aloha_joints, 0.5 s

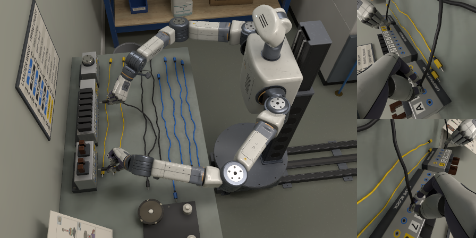R joints 87 20 -78 72 72 -47 -57, 752 -6 83, 77 -9 -63, -1 99 -15, 0, tips 14 38 125, 16 56 127, 6 45 63, -10 43 56, -22 42 51. L joints 84 50 -72 66 108 -53 -106, 752 334 84, 78 8 -63, 2 99 15, 0, tips 13 -35 125, 17 -54 126, 6 -44 66, -10 -42 59, -22 -41 53. Torso joints 518. Base. Camera 535 986 1322, -5 -57 -82, -99 12 -2
[1.464, 0.881, -1.262, 1.146, 1.893, -0.923, -1.844, 0.00, 0.013, -0.035, 0.125, 0.017, -0.054, 0.126, 0.006, -0.044, 0.066, -0.010, -0.042, 0.059, -0.022, -0.041, 0.053, 1.514, 0.347, -1.365, 1.249, 1.258, -0.812, -1.001, 0.00, 0.014, 0.038, 0.125, 0.016, 0.056, 0.127, 0.006, 0.045, 0.063, -0.010, 0.043, 0.056, -0.022, 0.042, 0.051, 0.518, 0.000, 0.000, 0.000]

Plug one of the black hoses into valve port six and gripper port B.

[1.469, 0.881, -1.278, 1.143, 1.903, -0.914, -1.853, 0.00, 0.015, -0.046, 0.122, 0.018, -0.045, 0.124, 0.006, -0.044, 0.066, -0.010, -0.042, 0.059, -0.022, -0.041, 0.053, 1.512, 0.345, -1.365, 1.245, 1.256, -0.808, -1.002, 0.00, 0.016, 0.048, 0.122, 0.018, 0.046, 0.124, 0.006, 0.044, 0.066, -0.010, 0.042, 0.058, -0.021, 0.041, 0.053, 0.518, 0.000, 0.000, 0.000]
